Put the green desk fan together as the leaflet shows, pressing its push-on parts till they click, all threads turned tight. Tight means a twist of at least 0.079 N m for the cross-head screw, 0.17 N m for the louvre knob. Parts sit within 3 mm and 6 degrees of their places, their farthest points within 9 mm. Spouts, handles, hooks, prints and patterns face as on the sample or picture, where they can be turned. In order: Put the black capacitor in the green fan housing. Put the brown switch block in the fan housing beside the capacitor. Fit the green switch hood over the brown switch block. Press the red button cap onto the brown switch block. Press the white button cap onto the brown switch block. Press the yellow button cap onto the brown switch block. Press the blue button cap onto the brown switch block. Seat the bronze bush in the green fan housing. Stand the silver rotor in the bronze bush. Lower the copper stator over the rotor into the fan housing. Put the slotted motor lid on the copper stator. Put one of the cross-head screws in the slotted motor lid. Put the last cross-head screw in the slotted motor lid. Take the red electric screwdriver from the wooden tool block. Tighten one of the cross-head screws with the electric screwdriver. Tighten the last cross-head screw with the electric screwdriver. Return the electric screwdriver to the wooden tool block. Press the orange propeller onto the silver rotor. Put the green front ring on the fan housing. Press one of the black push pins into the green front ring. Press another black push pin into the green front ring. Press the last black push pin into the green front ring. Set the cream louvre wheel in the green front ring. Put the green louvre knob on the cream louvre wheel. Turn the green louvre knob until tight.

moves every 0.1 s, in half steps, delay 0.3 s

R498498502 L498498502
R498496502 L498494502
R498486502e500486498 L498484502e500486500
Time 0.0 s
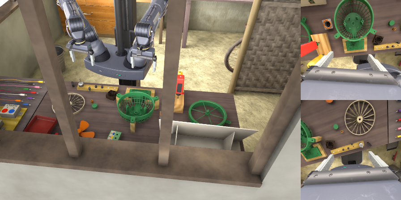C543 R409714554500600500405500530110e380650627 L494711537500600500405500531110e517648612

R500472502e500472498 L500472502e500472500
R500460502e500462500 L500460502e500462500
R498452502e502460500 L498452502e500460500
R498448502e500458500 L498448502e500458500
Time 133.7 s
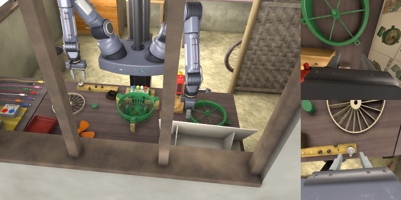C543 R394753567501600500401501511054e394618583 L554751493500600500489500401065e550630541

hold
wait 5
R500512502
R501524504
R503536503
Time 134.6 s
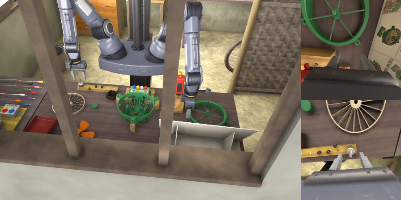C543 R394753567500600500401500511054e394618582 L554751493500600500489500401065e550630541

R503542503
R500540502
R498530502
hold
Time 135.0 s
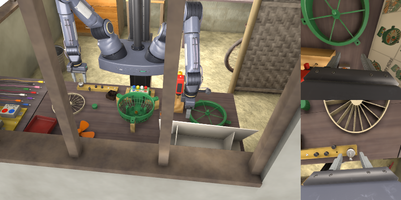C543 R395760567500600500401500511054e394622574 L554751493500600500489500401065e550630541

R501504504
hold
R500498502500500500471
hold
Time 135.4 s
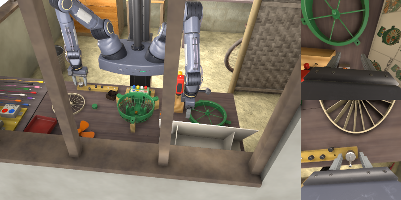C543 R394765567500600500401500511054e394628563 L554751493500600500489500401065e550630541

hold
hold
hold
hold
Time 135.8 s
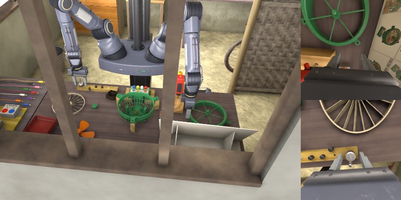C543 R394765567500600500401500511050e394628564 L554751493500600500489500401065e550630541

hold
R500500502498500500492
hold
hold
hold
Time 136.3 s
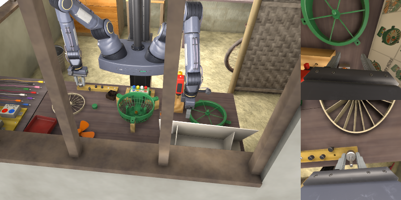C543 R394765567500600500401500511032e394628564 L554751493500600500489500401065e550630541

hold
R502486500
R502468500
R502446502
R506434499
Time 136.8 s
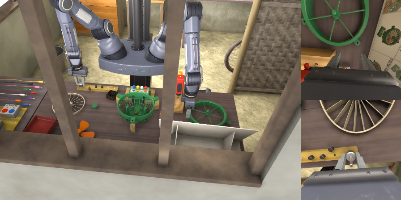C543 R395765567500600500401500511031e395628563 L554751493500600500489500401065e550630541

R535446480
R567466459e536480507
R583474448e542490485
R586474445
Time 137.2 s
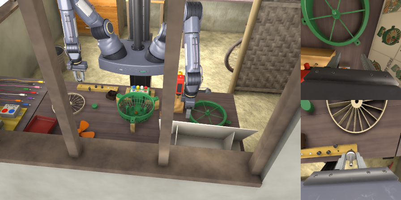C543 R396753566500600499401500511031e395619580 L554751494500600500489500401065e550630541

R585476447
R583476450
R583476448
R585476447
